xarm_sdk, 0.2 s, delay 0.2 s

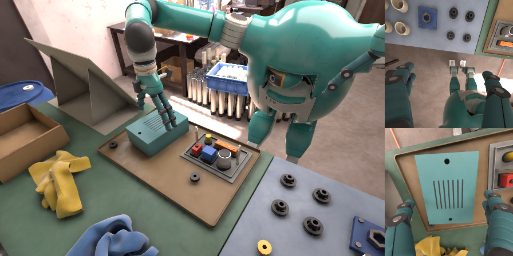R 489 -320 93, 0 0 -100, 21 98 0, 126, tips 0 -76 145, 12 74 147, -12 74 147. L 394 180 241, 0 0 -100, 0 -100 0, 126, tips 0 75 145, 12 -74 147, -12 -74 147. Base. Camera 873 73 477, -64 -43 -64, -52 85 -5
right.set_servo_cartesian([488.6, -320.3, 92.9, 180.0, -0.2, 168.0])
right.set_gripper_position(850)
right.move_thumb(0.0, -75.6, 145.1)
right.move_index(11.5, 74.1, 146.7)
right.move_middle(-11.5, 74.3, 146.8)
left.set_servo_cartesian([394.0, 180.1, 240.8, 179.9, 0.0, 0.0])
left.set_gripper_position(850)
left.move_thumb(0.0, 75.1, 145.4)
left.move_index(11.5, -74.1, 146.5)
left.move_middle(-11.5, -74.1, 146.5)
base.move(0.0, 0.0, 0.0)

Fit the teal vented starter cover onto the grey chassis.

right.set_servo_cartesian([486.1, -319.0, 80.0, 180.5, -0.3, 168.6])
right.move_thumb(0.0, -74.6, 145.6)
right.move_index(11.5, 73.3, 146.5)
right.move_middle(-11.5, 74.2, 146.9)
left.set_servo_cartesian([394.1, 180.1, 240.8, 179.9, 0.0, 0.0])
